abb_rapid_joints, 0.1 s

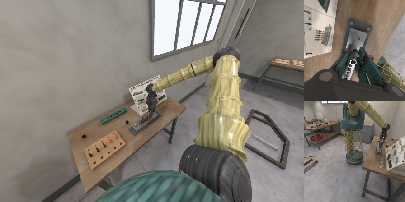R joints 135 64 17 112 -82 -55 -58, 614 -497 938, 0 0 -100, -100 -2 0, 17. Torso joints 750. Base. Camera 114 -58 1608, 57 -51 -64, -66 -75 0
MoveAbsJ [134.9,64.0,16.9,111.6,-82.3,-55.2,-58.1], vmax, fine, tool0;
g_MoveTo 17.0;
Set_torso [750.0];
Set_base [0.0,0.0,0.0];

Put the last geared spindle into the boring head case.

MoveAbsJ [134.7,63.9,16.9,111.6,-82.3,-55.0,-58.1], vmax, fine, tool0;
g_MoveTo 0.2;
Set_base [0.1,0.1,0.0];
